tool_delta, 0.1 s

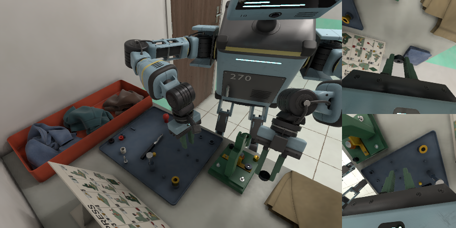R 37 541 478, 11 99 -4, -79 6 -61, 23. L 240 475 299, -33 82 -47, 81 0 -58, 26. Base. Camera 701, -3 64 77, 100 5 0

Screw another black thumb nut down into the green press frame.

R500500500500500500500 L543486521513500518474 B500500500
